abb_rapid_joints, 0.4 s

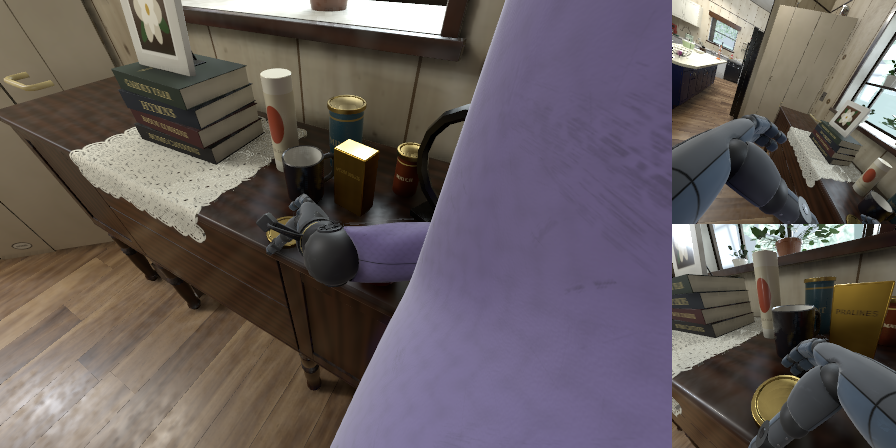R joints -5 21 -24 92 137 62 -39, 431 -336 14, 70 5 -71, 15 -98 8, 83, tips 18 -11 104, 26 92 106, 7 92 106. L joints 4 27 -16 131 44 -54 64, 403 100 293, 9 -90 -44, -100 -10 0, 83, tips 17 11 104, 26 -92 107, 7 -92 107. Torso joints 625. Camera 174 -70 382, 35 -61 -71, -87 -50 0
T_ROB_R: MoveAbsJ [-4.8,20.9,-24.0,92.3,136.6,62.1,-39.2], vmax, fine, tool0;
T_ROB_R: g_MoveTo 82.6;
T_ROB_R: Set_thumb [17.5,-11.1,104.2];
T_ROB_R: Set_index [26.3,92.2,106.4];
T_ROB_R: Set_middle [7.2,92.2,106.4];
T_ROB_L: MoveAbsJ [4.5,27.2,-16.1,131.1,43.7,-53.7,64.1], vmax, fine, tool0;
T_ROB_L: g_MoveTo 82.6;
T_ROB_L: Set_thumb [16.7,10.8,104.2];
T_ROB_L: Set_index [26.3,-91.7,106.6];
T_ROB_L: Set_middle [7.2,-91.7,106.6];
Set_torso [624.6];

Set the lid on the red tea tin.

T_ROB_R: MoveAbsJ [-4.9,20.9,-23.9,92.3,136.6,62.0,-39.2], vmax, fine, tool0;
T_ROB_R: g_MoveTo 77.3;
T_ROB_R: Set_thumb [16.4,-6.3,105.1];
T_ROB_R: Set_index [26.3,87.2,106.4];
T_ROB_R: Set_middle [7.2,87.2,106.4];
